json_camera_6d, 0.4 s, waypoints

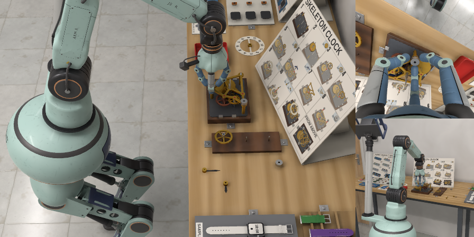R 103 -102 1734, 4 66 75, 9 -75 66, 25, tips 0 -21 147, 18 10 147, -18 10 147. Base. Camera 1315, -4 -66 -75
{"arm": {"position": [0.103, -0.102, 1.734], "rotation": [-0.995, -0.044, 0.093, 0.094, -0.747, 0.658], "gripper": 0.025, "thumb": [0.000, -0.021, 0.147], "index": [0.018, 0.010, 0.147], "middle": [-0.018, 0.010, 0.147]}, "base": [0.000, 0.000, 0.000]}

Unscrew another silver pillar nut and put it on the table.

{"arm": {"position": [0.103, -0.102, 1.734], "rotation": [-0.492, -0.636, 0.594, 0.870, -0.391, 0.301], "gripper": 0.025, "thumb": [0.000, -0.021, 0.147], "index": [0.018, 0.010, 0.147], "middle": [-0.018, 0.010, 0.147]}, "base": [0.000, 0.000, 0.000]}
